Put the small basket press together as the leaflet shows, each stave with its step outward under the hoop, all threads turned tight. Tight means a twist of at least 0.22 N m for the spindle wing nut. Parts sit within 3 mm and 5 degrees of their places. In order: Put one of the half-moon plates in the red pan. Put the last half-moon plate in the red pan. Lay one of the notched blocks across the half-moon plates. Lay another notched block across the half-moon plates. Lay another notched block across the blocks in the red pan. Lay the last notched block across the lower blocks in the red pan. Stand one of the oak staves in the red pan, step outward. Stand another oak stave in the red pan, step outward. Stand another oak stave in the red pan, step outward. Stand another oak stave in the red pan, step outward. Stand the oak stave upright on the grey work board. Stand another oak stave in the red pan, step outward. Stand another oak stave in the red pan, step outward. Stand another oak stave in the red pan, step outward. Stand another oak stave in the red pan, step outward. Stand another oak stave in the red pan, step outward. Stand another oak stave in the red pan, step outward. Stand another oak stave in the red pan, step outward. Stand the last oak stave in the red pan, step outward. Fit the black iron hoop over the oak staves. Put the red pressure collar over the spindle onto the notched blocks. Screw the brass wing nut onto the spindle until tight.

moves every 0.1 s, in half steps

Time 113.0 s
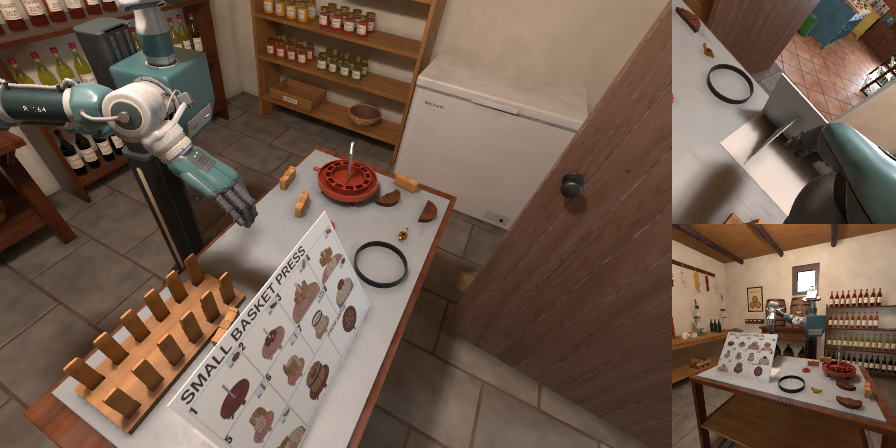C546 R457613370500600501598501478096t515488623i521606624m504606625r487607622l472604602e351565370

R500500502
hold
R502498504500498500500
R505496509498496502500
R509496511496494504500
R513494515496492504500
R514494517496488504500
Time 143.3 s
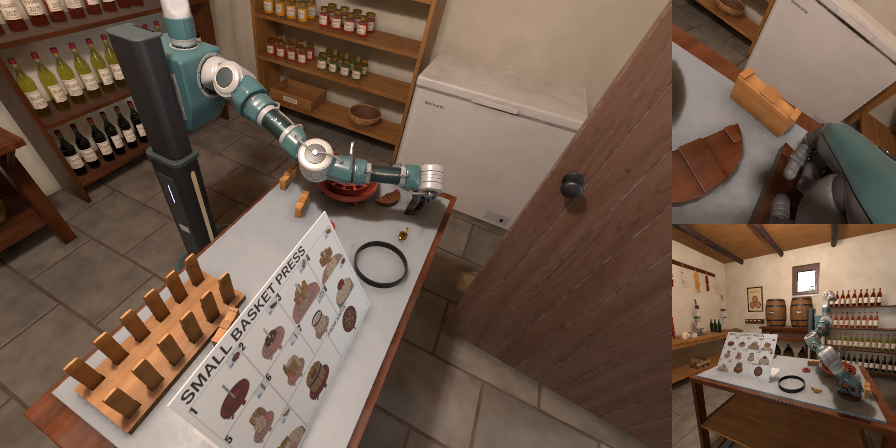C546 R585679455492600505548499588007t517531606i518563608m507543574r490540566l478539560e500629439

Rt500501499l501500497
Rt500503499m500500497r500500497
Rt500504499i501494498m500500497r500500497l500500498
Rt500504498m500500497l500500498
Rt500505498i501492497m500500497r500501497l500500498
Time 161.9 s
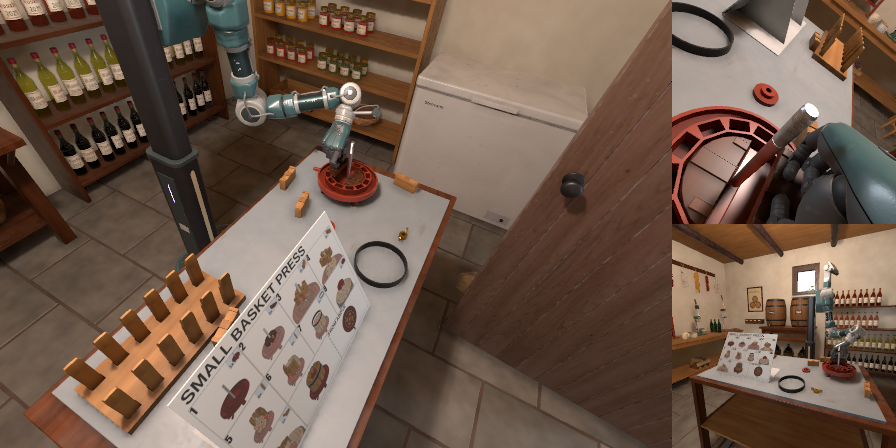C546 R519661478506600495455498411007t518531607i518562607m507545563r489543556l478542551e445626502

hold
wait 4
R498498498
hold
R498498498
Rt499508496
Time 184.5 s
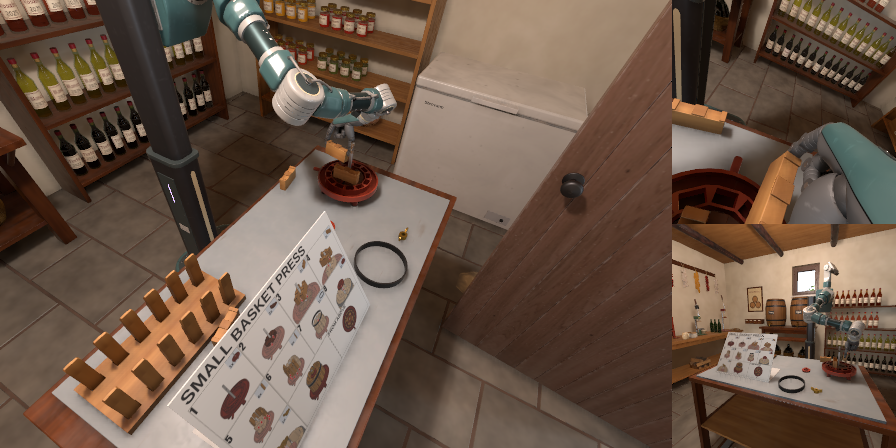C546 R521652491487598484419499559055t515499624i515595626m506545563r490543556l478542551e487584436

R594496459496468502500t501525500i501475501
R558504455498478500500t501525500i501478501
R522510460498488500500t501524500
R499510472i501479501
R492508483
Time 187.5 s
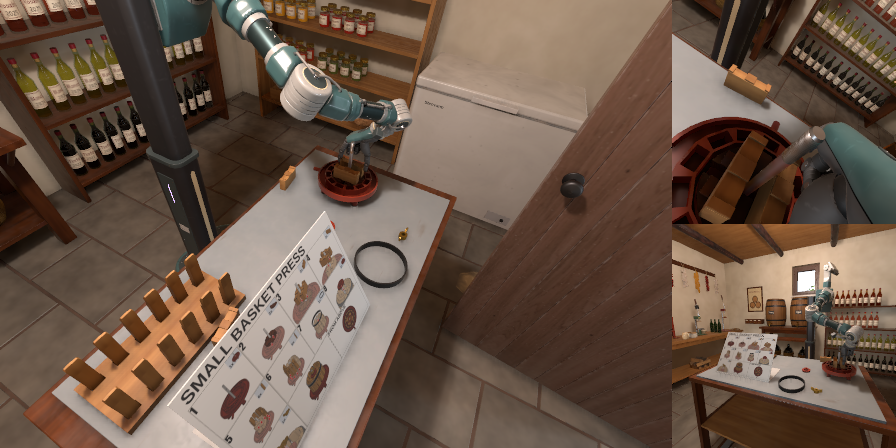C546 R530658478495600493411499546055t515499624i516595626m506545563r490543556l478542551e491582438

Rt501523500i500477501
R498498502t501525500i501475501
Ri501476501
Rt501518501i501483501
Rt500506501i500494501
Rt500499500i500501500
Rt500499500i500502500
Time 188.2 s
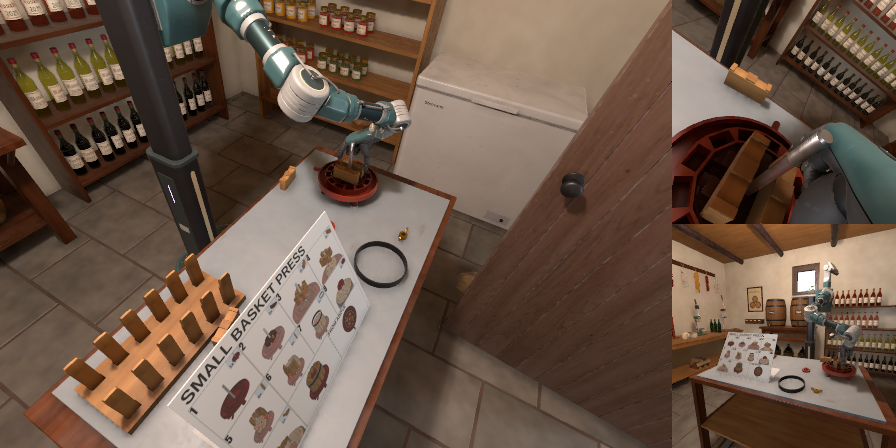C546 R530658478495600494411499546058t515497624i515596626m506545563r490543556l478542551e490582437

Rt500499500i500502500
Rt500498500i500502500
Rt500494500i500505499m500500502r500499501l500499501
Rt500491498i500507498m500499506r500500503
Rt500493499r500498506l501498505
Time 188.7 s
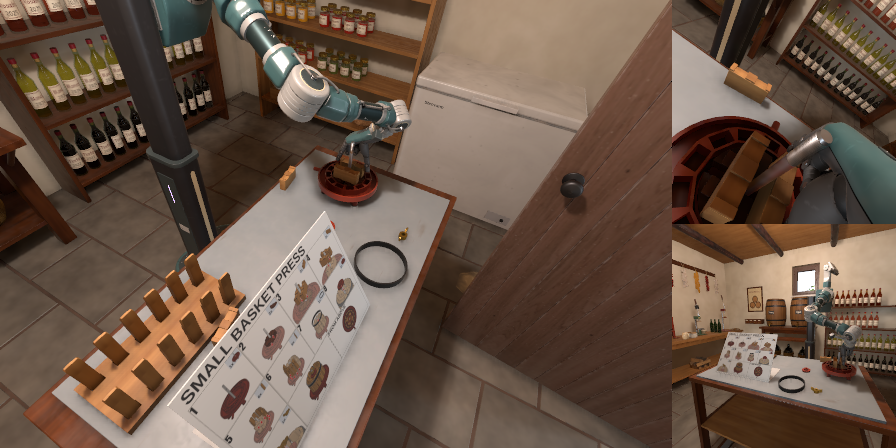C546 R530658478496600494411499546068t515491624i515602625m506544565r490543557l478541551e490582437

Rm500500506r500499503l500499503
Rm500500506r500498506l501498506
hold
Rr500499504l501499504
Rm500500501r500500502
hold
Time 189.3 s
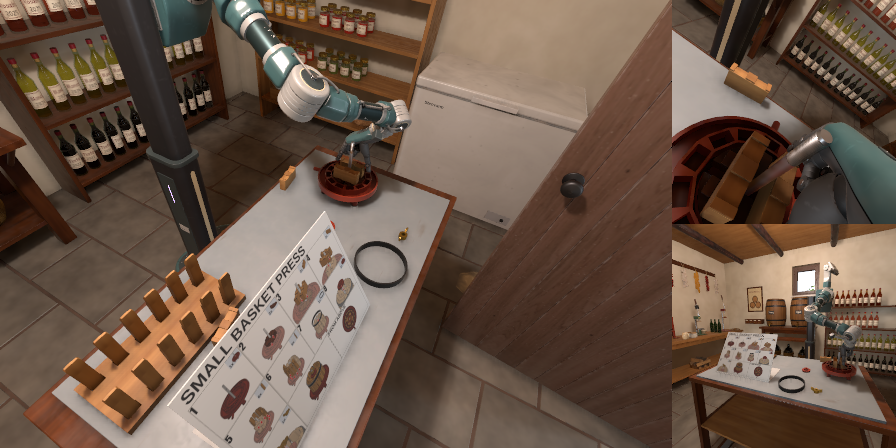C546 R530658478496600494411499546071t515487623i515603624m506544574r490541566l479539559e490582437

hold
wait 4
R498494502
R498488502
R500478504
R503458510
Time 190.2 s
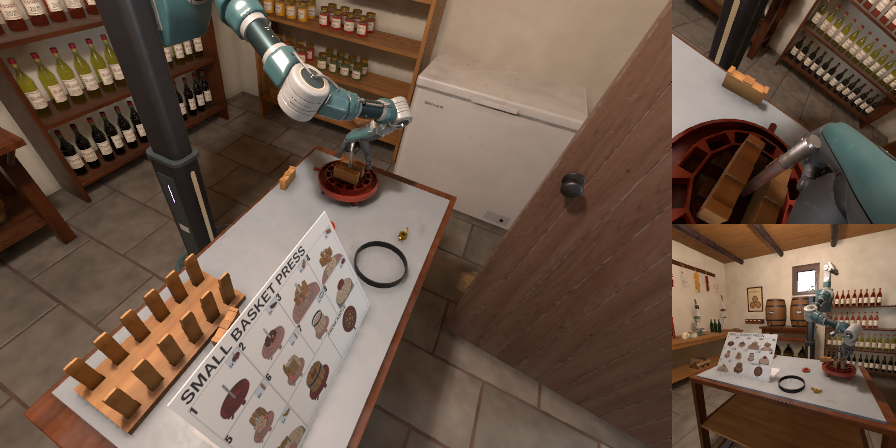C546 R530655479495600494411499546071t515487623i515603624m506544574r490541566l479539559e490581437

R505438514500504500500i500502499
R496422500500512500500
R482416474500522498500e466478457
R464424436502532498500e431488439
R446442407502542500500e400498432
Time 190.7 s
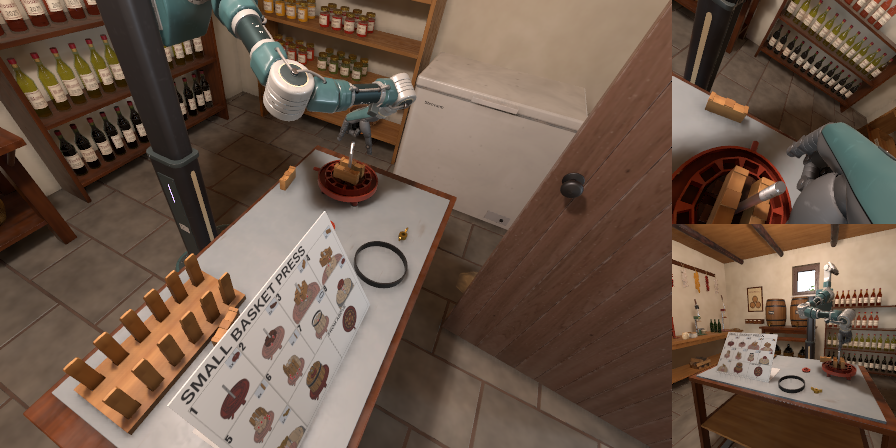C546 R527635472496600496421499562070t515487623i515601625m506544574r490541566l479539559e482577427

R436466386502548500500e379504437
R433482379502550498500
R433490379500550498500
R438490390500546500500e392508478
R453492419500536500500e424520497
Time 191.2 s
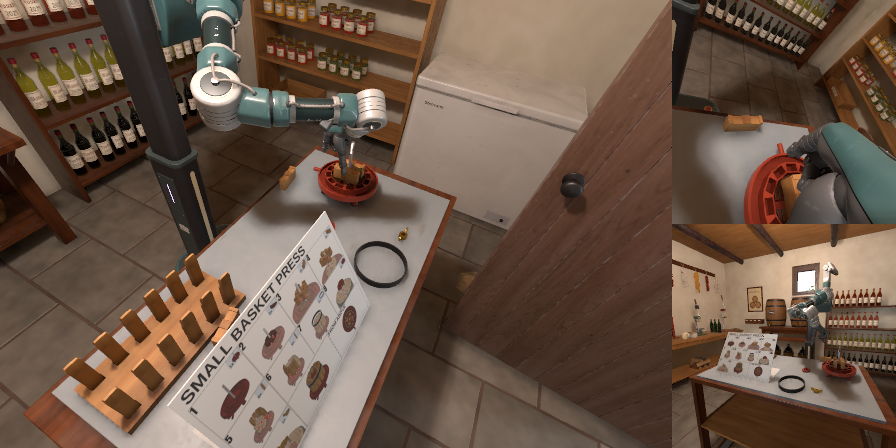C546 R511630441497600500455499589070t515487623i515601625m506544574r490541566l479539559e449578415

R470496451498524500500e455518504
R488500479e484504501
hold
R500500502500500500500
hold
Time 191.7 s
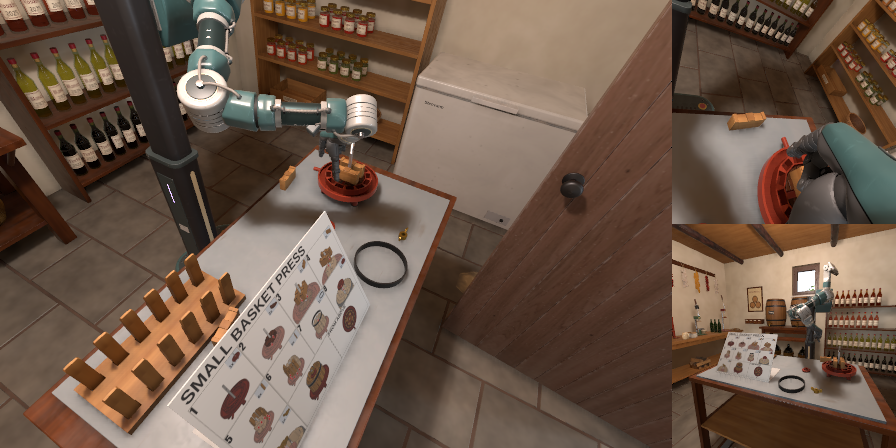C546 R508630436497600500461499592070t515487623i515601625m506544574r490541566l479539559e443580415

hold
B498500500
B492500500
B482500500
B472500500
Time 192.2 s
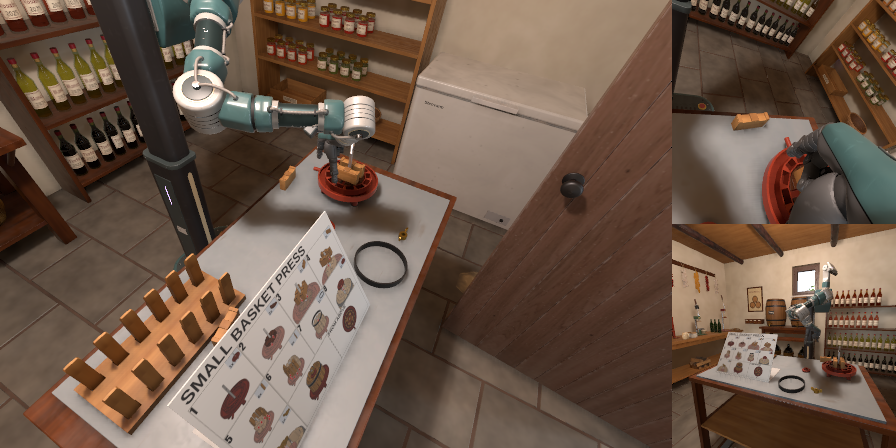C546 R507630433497600499461499592070t515487623i515601625m506544574r490541566l479539559e441580412

B464500500
B458500500
B453500500
B449500500
B448500500
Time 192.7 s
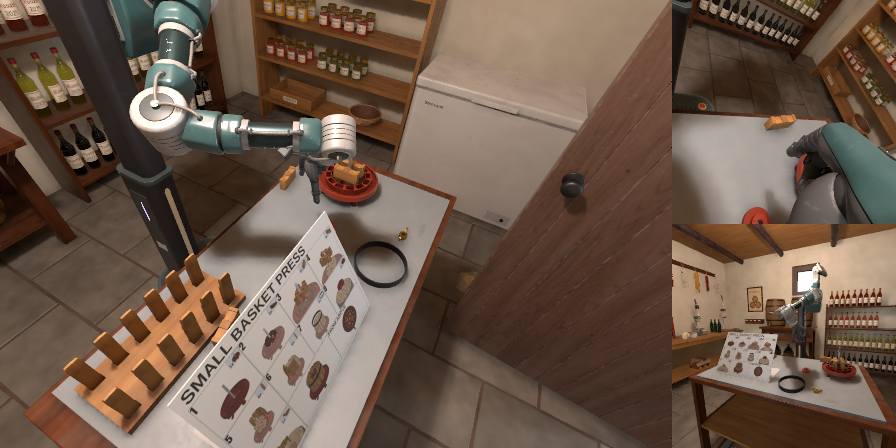C546 R495630411497600499461499592070t515487623i515601625m506544574r490541566l479539559e430580392

B448501500
B451501500
B454500501
B460500501
B467500500
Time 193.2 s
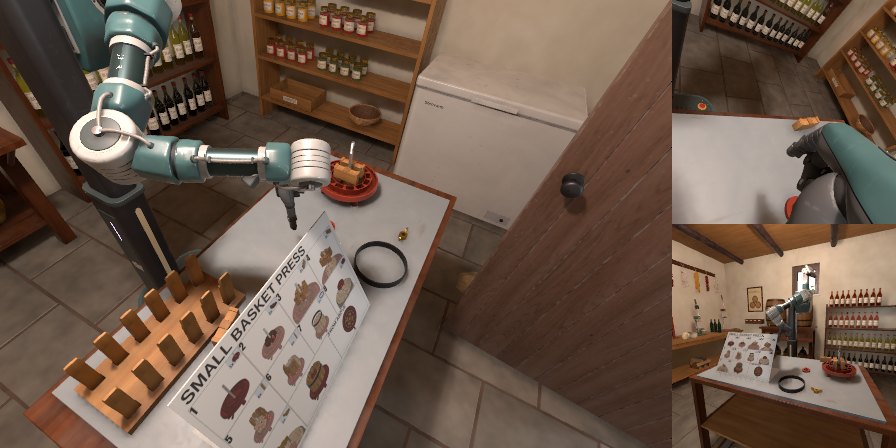C546 R483630389497600500461499592070t515487623i515601625m506544574r490541566l479539559e419580369

B475500500
B484500500
B493500500
hold
hold
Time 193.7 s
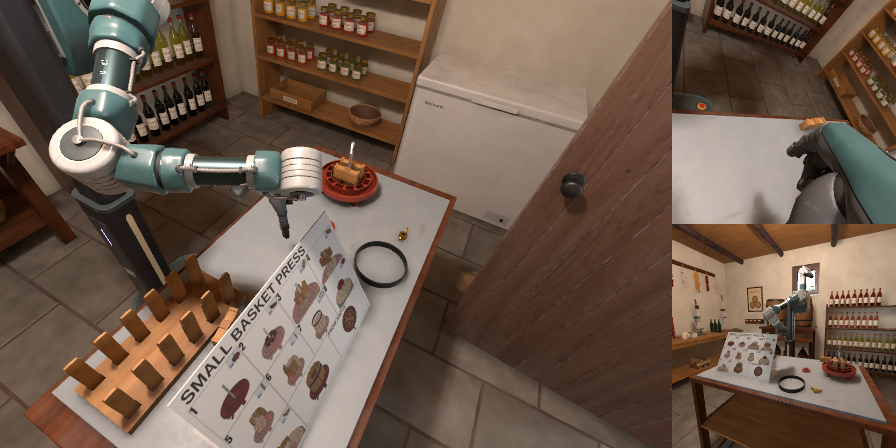C546 R481630384497600499461499592070t515487623i515601625m506544574r490541566l479539559e415580362

hold
hold
hold
hold
hold
hold
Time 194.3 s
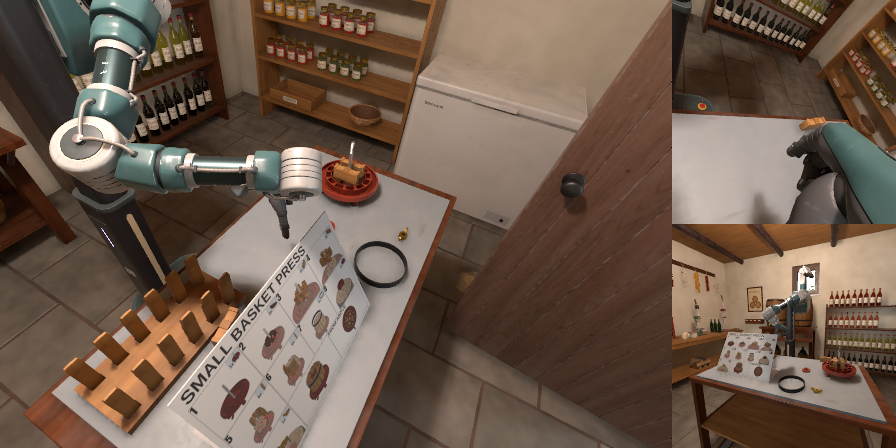C546 R481630384497600500461499592070t515487623i515601625m506544574r490541566l479539559e415580363

hold
hold
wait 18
R491502487500506500500
R479508468500514500500
R463514440500526498500
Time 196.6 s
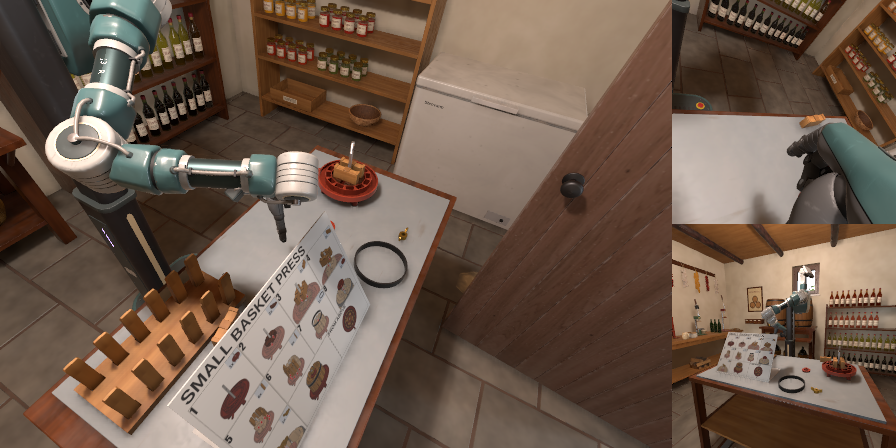C546 R479631381497600500466499594071t515487623i515602625m506544574r490541566l479539559e412580362

R449520417500536498500
R443524402498544498500
R441526398498546498500
R441526396498546498500
R441526398498544498500
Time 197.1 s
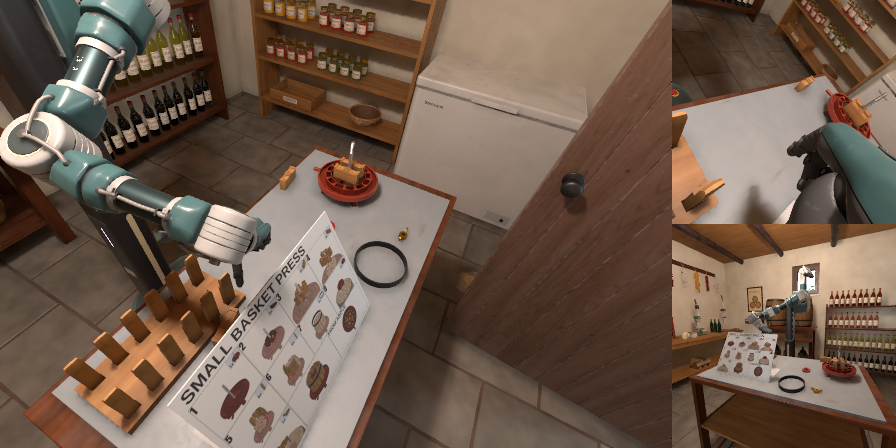C546 R466636357499600501500499600071t515487623i515602625m506544574r490541566l479539559e396580364

R446526407498540500500
R453526421498534500500e495516510
R471524449498522500500e505520511
R486518479498512500500
R496508496
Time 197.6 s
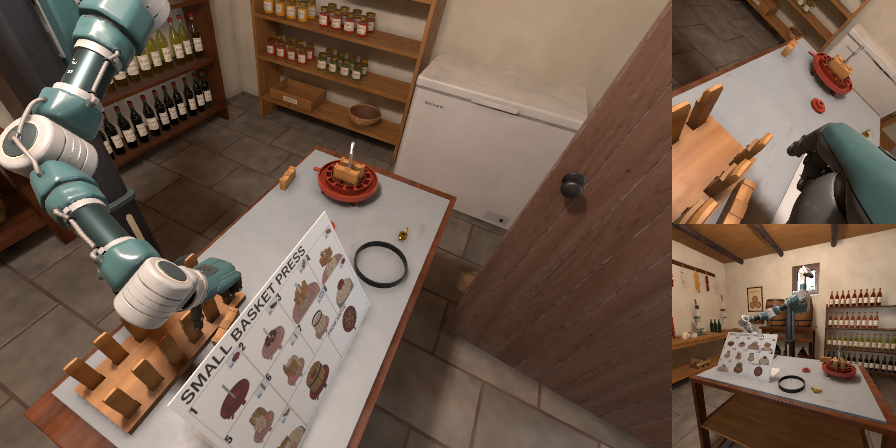C546 R455643337500600501529499596071t515487623i515602625m506544574r490541566l479539559e393583366

hold
hold
hold
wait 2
R501498506
hold
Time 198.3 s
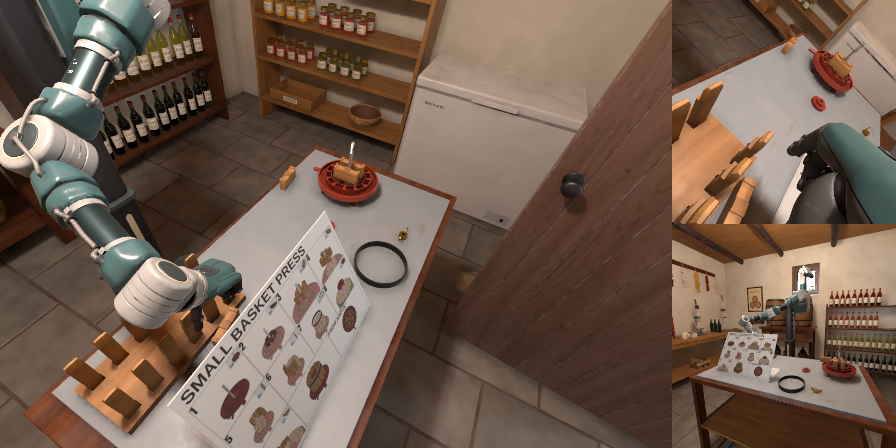C546 R455644337500600500530500595071t515487623i515602625m506544574r490541566l479539559e393583366

hold
hold
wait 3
R500510502
R500524502
R500544502
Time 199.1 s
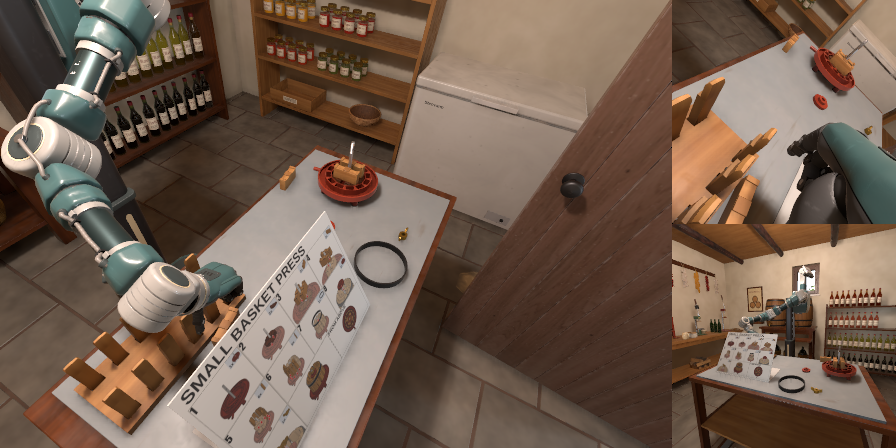C546 R455648336500600500530500595071t515487623i515603625m506544574r490541566l479539559e394584366

R500560502500502500500
R500568502
R500568502
R500550502
R498532504
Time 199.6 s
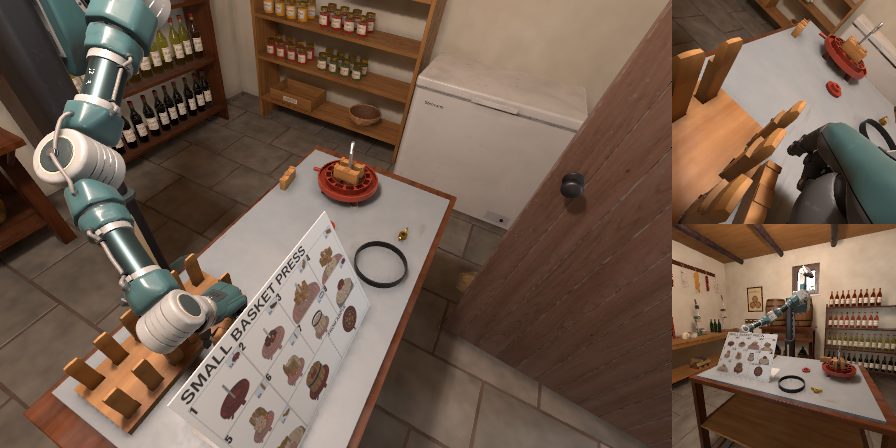C546 R456664336499600501531500595071t515487623i515603625m506544574r490541566l479539559e401589368

R498514504
hold
hold
hold
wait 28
R498510504t500509502i500497501
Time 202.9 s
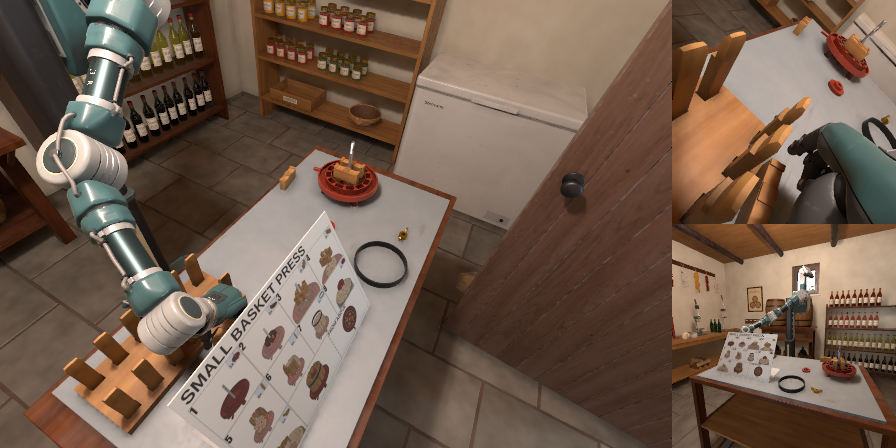C546 R455665336500600500531500595071t515487623i515604624m506544574r490541566l479539559e401590369

R498522504500498500500t500511502i500491501
R500528504i500489501
R500528502t500506500i500498500
R498522504t501500500i500506498
R498514504t501511502i501495502m500500499r500500499l500500499
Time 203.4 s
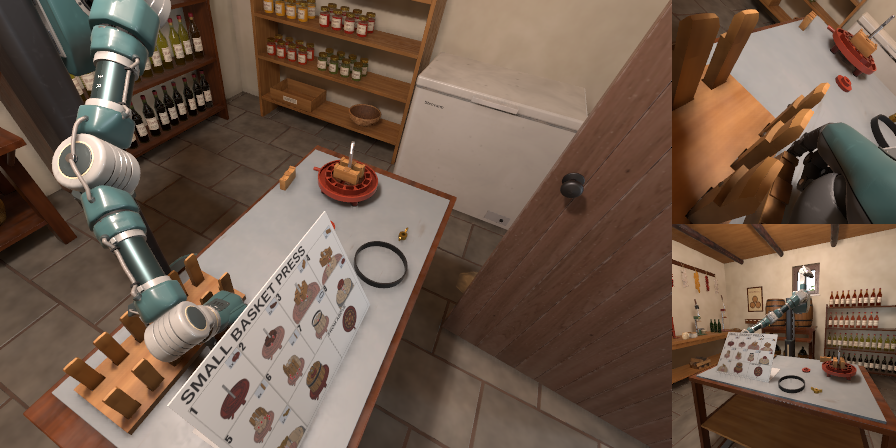C546 R455672336499600501530500595059t515497624i515599625m506544574r490541566l479539559e406592369

Rt501523501i501480503m500500497r500500497l500500498
Rt501534498i502466501l501500497
R498490504m500500497r500500497
R500476502t501533498m500500497r500500497l501501497
R498452502i501472500m500500497
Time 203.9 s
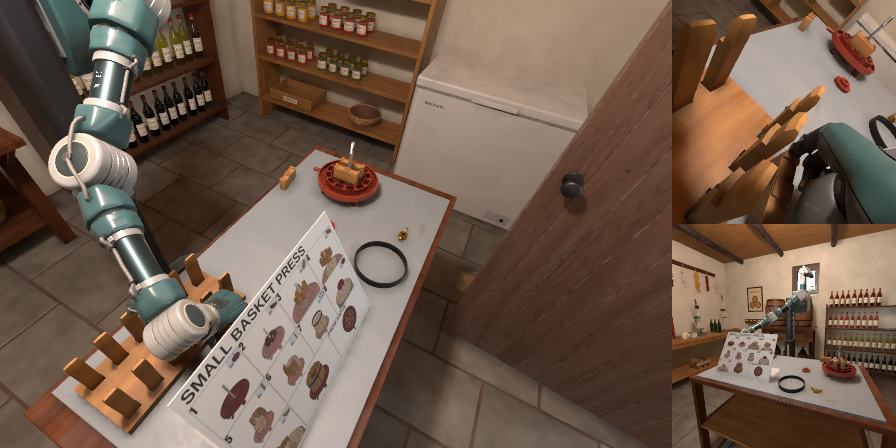C546 R455669336499600500530500595054t515500625i516594626m506544569r490541561l479539555e405591369

R499432506t502533498m500500497r500500497l500500498
R506422517m500500497r500500497l500500498
R517422530
R535432555500502502500m500500497r499501498l500501498
R553444581500504502500
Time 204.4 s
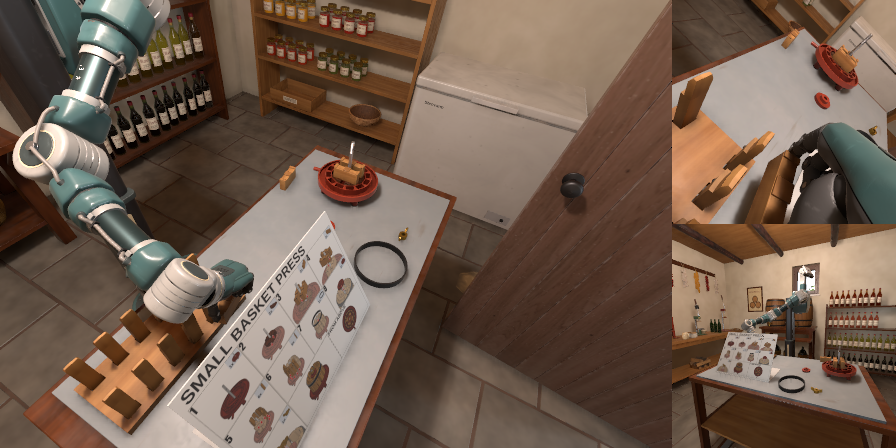C546 R461651344499600500531501595054t515500625i515595626m506544565r490541558l479540552e395587368

R563450596502506502500
R567452603504506502500t502531499i501472501m500501498r500501498l500501499
R567454605502506502500
R567454605502506504500
R567454605502506504500
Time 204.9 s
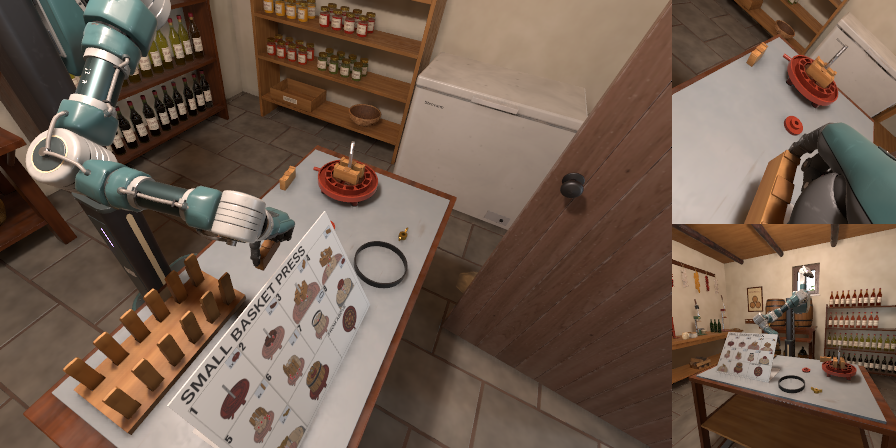C546 R478638371495600501536501593055t515500625i515595626m506545563r490542556l478541551e396590370

R569456605502506502500t502532498r500501500l500501500
R569466605502506502500
R568478607504506502500
R570492609504504502500
R570504611502504502500
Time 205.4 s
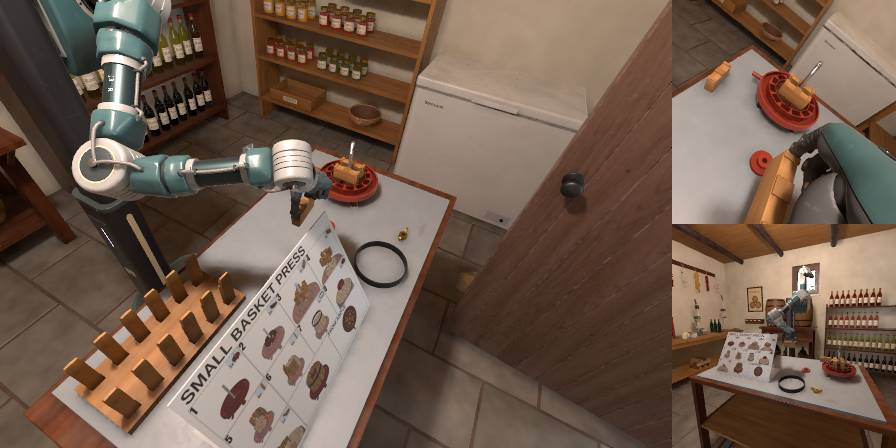C546 R497633400492600503540501592054t516501625i515596626m506545563r490543556l478542551e411594371

R570510611502506502500t501530499i501472501
R572510611502506502500
R572512609502506502500
R570512609502506502500
R570512609502506502500t502532498i502471501
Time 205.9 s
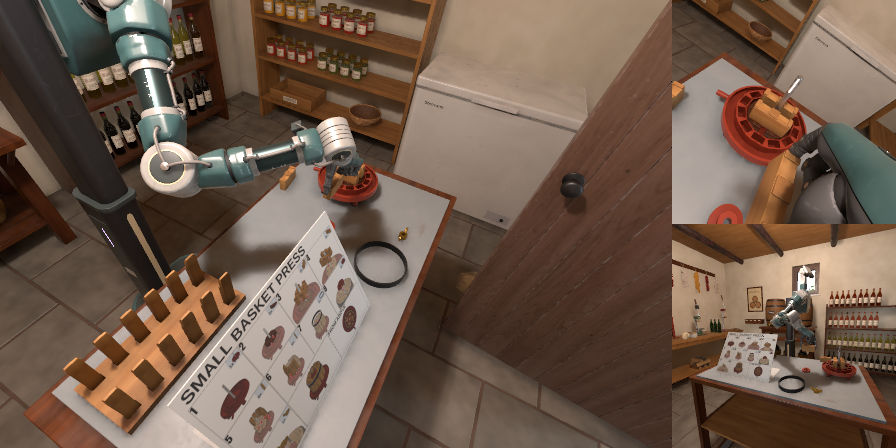C546 R516636429489599505545501589055t516500625i515595626m506545563r490543556l478542551e433599380

R570512609502506502500
R570512609502506502500
R570512609502506500500
R566512607502506500500e580500574
R559512600502506500500e571500577
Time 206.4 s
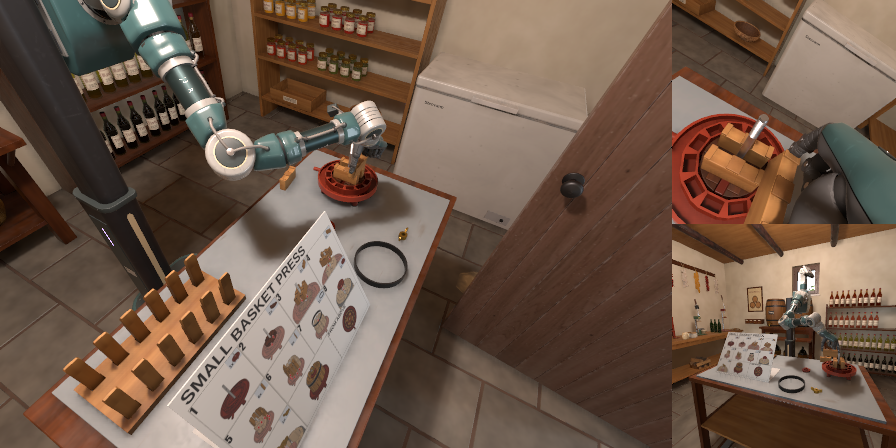C546 R534640458486599506550501587055t516501625i515596626m506545563r490543556l478542551e456599396

R536514584502504500500t501530499i501472501
R508518563
R489516537
R480510516t501532498
R486504505
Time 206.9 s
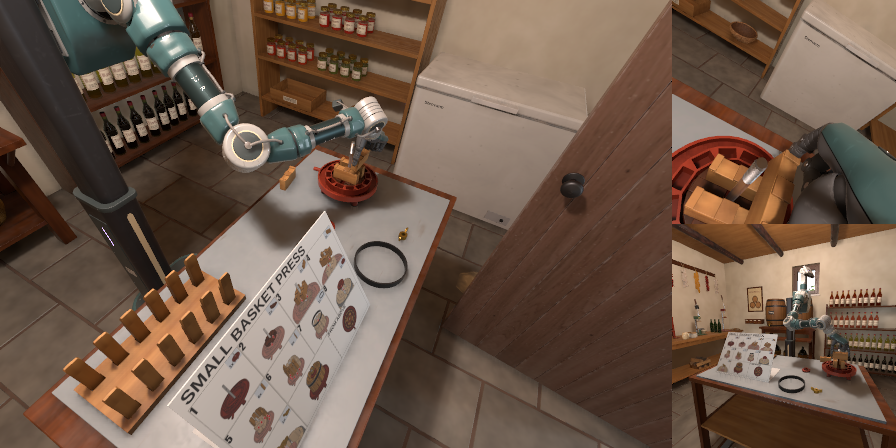C546 R535644470486599507551501586055t516501625i515596626m506545563r490543556l478542551e461601405

hold
R498500500500502500500
hold
hold
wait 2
R496498498t502530498
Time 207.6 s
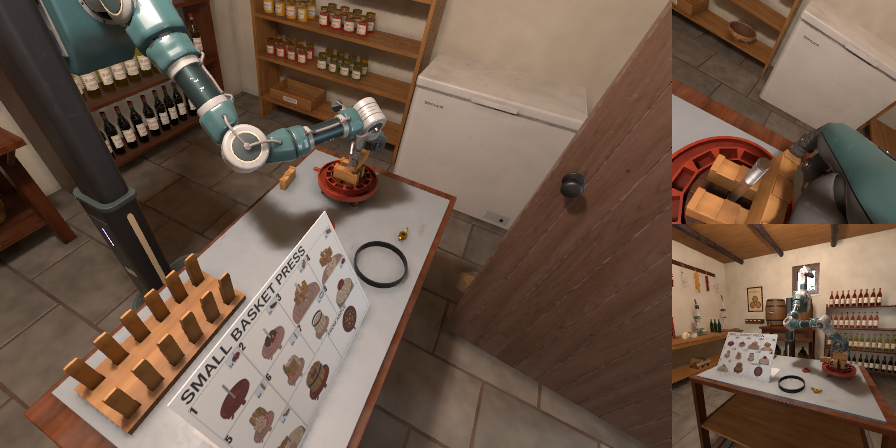C546 R535644470486599507551501586054t515501625i515596626m506545563r490543556l478542551e460601405

R494498495
Rt501530499i501473501
Rt501529499i501474501
R496498500
Ri501475501
R496500500502498500500t501529499
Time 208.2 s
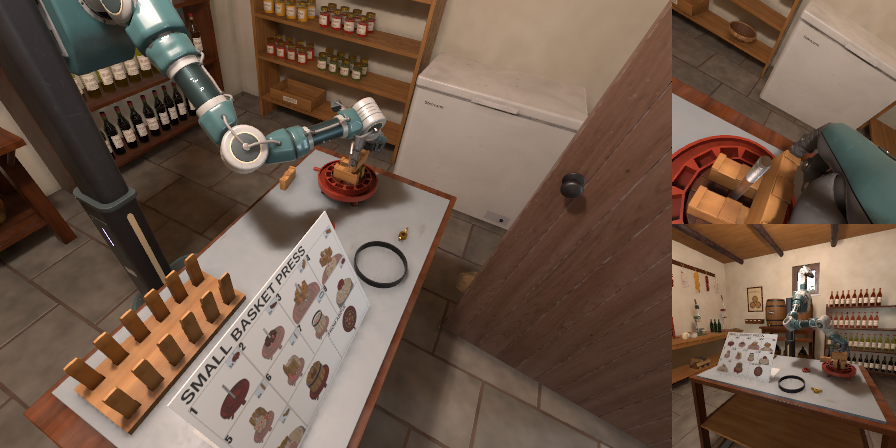C546 R535644469486599507551501586055t516500625i515595626m506545563r490543556l478542551e460601405

R494502499504496502500
R492504501506496505500
R492506501508496505500
R492510501508496505500
R494510499
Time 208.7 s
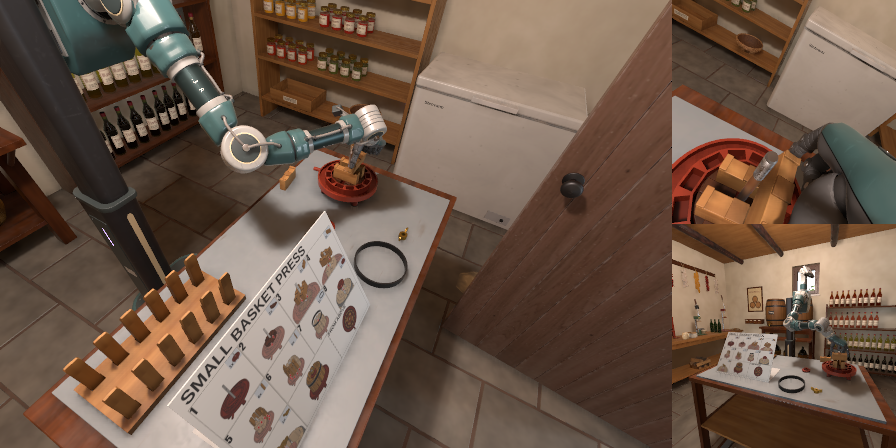C546 R534647470482598512548498588055t516500625i515595626m506545563r490543556l478542551e460602406

R496508500
R498506498
hold
R498500498498500496500
R496498500497500492500t501528499i501476501
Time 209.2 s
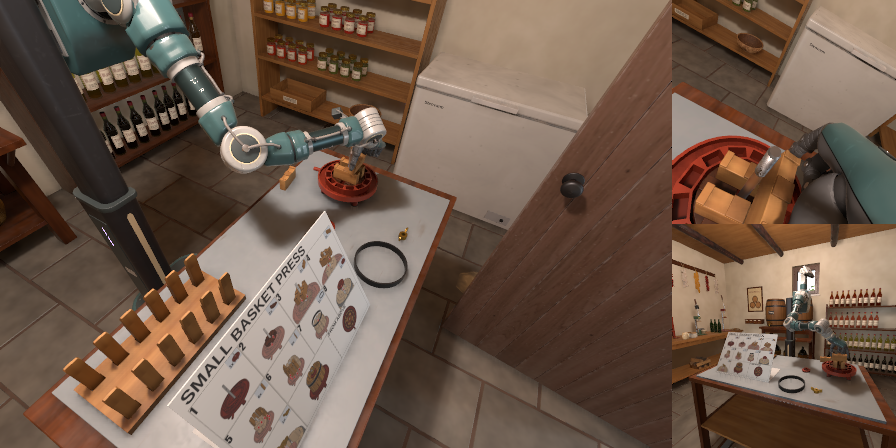C546 R534648470484598511548498588055t516500625i515595626m506545563r490543556l478542551e459603406

R492500503493500485500
R489500505490500481500
R487502505490500481500
R490502503491500485500t500527500i501477502
R492500501495500491500
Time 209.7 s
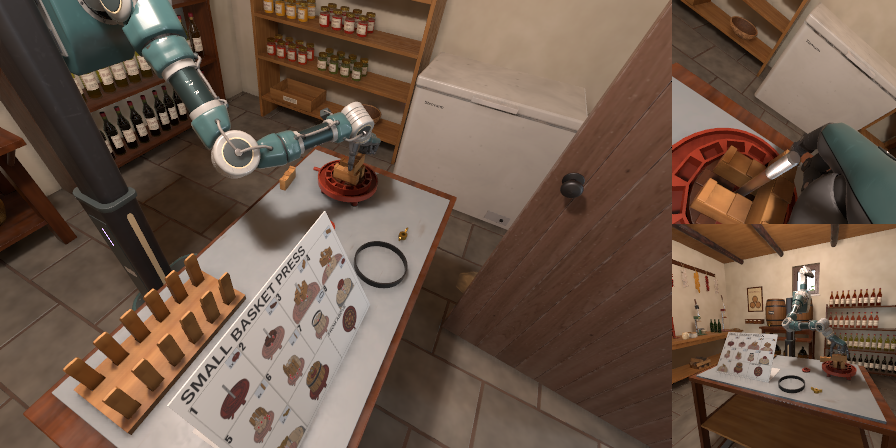C546 R532649470498600503548498588055t515501625i514596626m506545563r490543556l478542551e455604403

hold
Rt501529499i502473502
Rt501532498i502470501
Rt501521500i501481502
Rt500505501i499496501
Rt500499500i499501500
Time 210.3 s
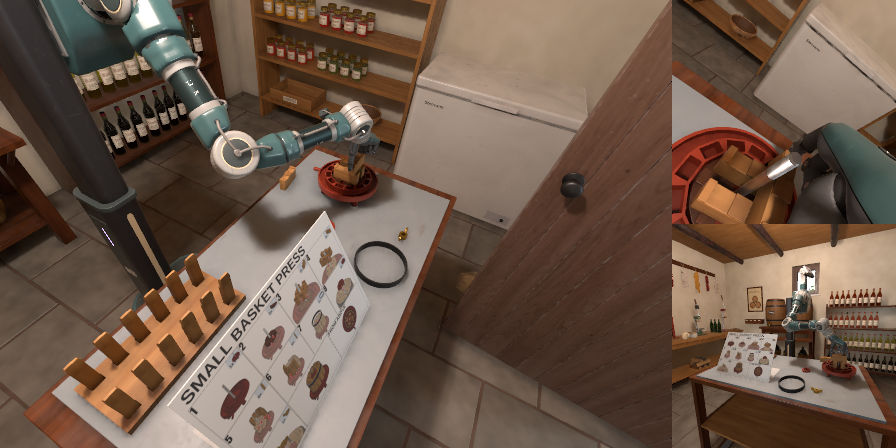C546 R532649470498600503548498588056t515500625i515597626m506545563r490543556l478542551e455604403

Rt500499500i500501500
Rt500499500i500501500
Rt500498500i500501500
Rt500492499i500504499m500499503r500499502l500499501
Rt500490498i500505498m500499507r500499504l501498505
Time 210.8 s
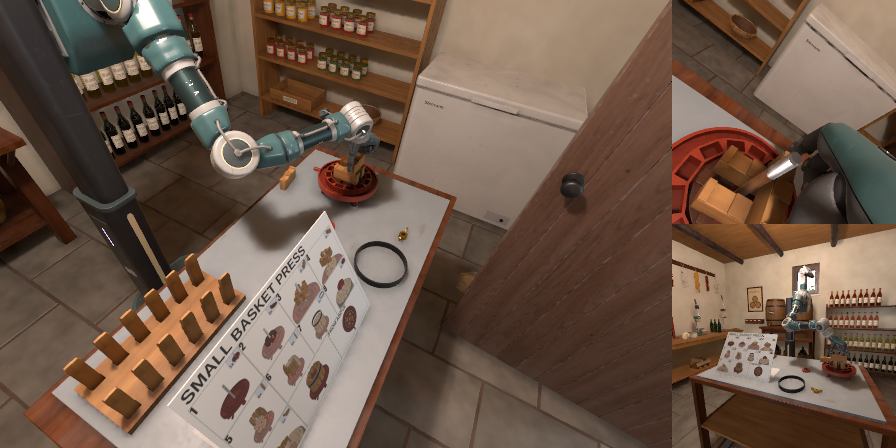C546 R532649470498600503548498588065t515493624i514602625m506544564r490542557l478541552e455604403

Rt500493498i501505498m500499509l500499503
Rt500497499i501503499r500499506l501498505
Rm500500505r500499505l500499504
Rr500499505
Rr500500502l500500502
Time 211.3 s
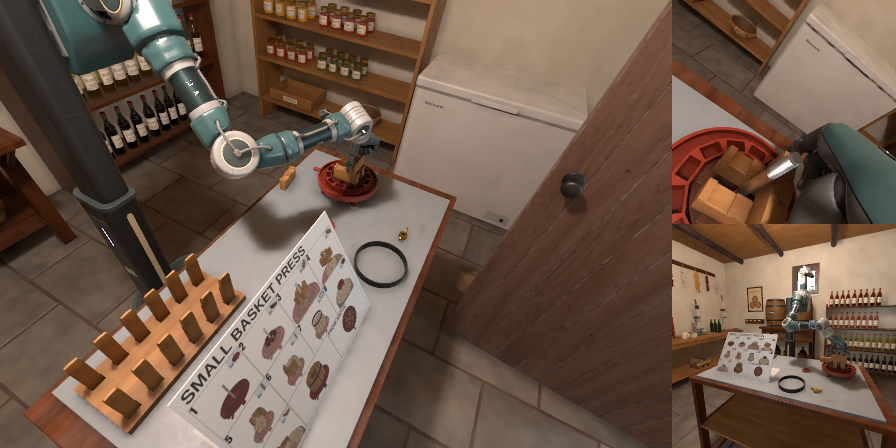C546 R532649470498600503548498588070t515488623i515603625m506543573r490540565l478539558e455604403

Rr500500501
Rr500500501l501500501
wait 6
R498496500
R498494500
R498486500
R500476498
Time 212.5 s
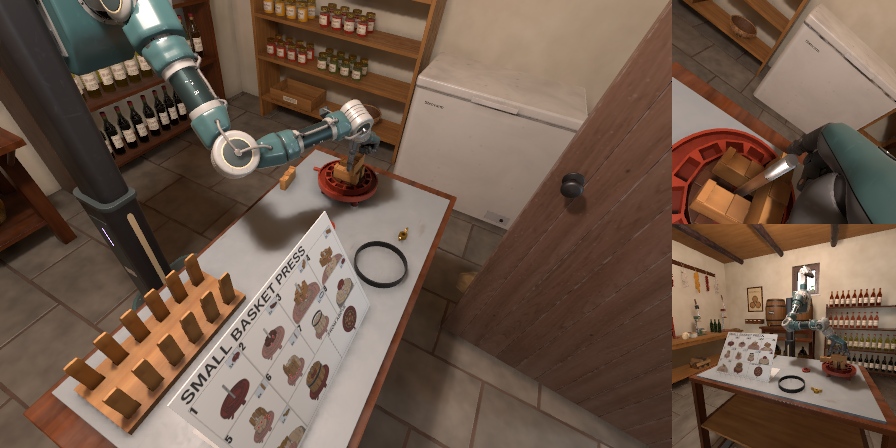C546 R533647470498600503548498588071t515488623i515604624m506543574r490540566l479539559e455604403

R507462491
R507450487
R487450489500496500500
R456458494500494502500
R417472506500492502500
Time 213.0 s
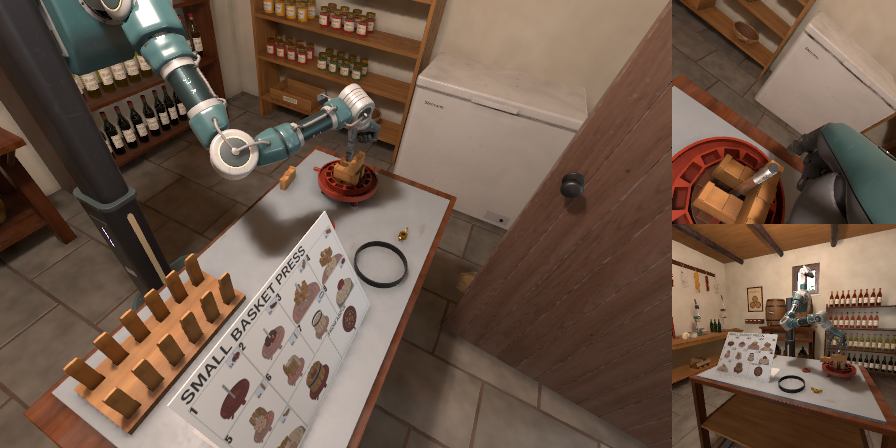C546 R528636468498600503545498589071t515488623i515604624m506543574r490540566l479539559e456601398

R392492514500492502500
R384518517500492504500
R388538516500492504500
R396558516500492504500
R402572517500492502500
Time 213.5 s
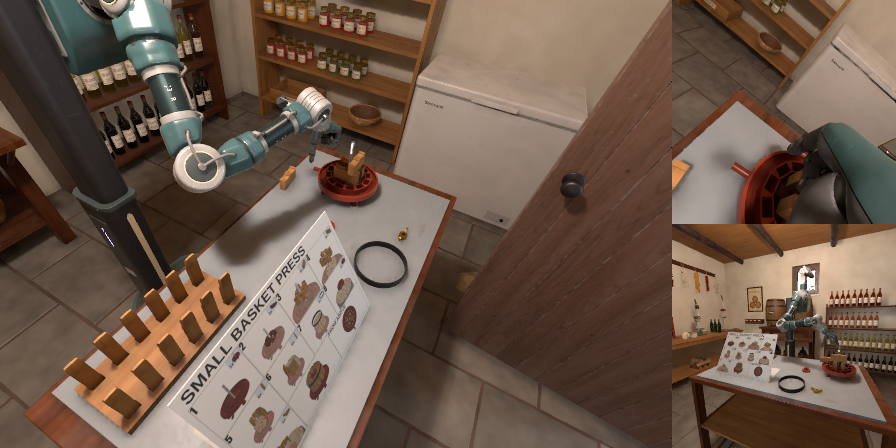C546 R499644472495600503539499592071t515488623i515604624m506543574r490540566l479539559e439607392

R402576517500492502500
R404576515500492502500
R412572514500492502500e434518502
R427564511500494502500
R453546508
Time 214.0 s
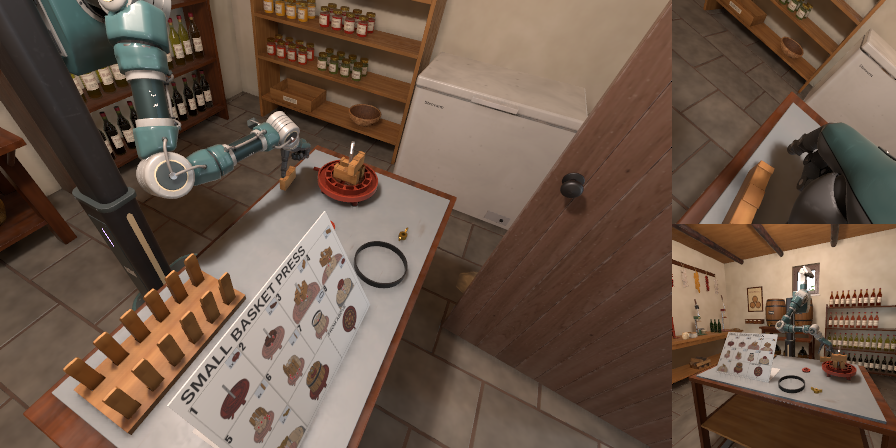C546 R478662475494600502533500594071t515488623i515604624m506543574r490540566l479539559e421612391

R476528504
hold
hold
hold
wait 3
R500500502
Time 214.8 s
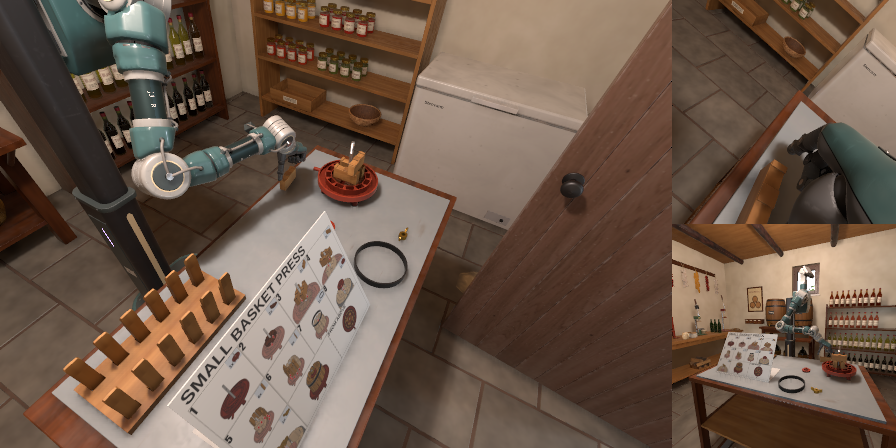C546 R476665476493600502533500594071t515488623i515604624m506543574r490540566l479539559e418612391

R502500504
hold
R498500502
hold
hold
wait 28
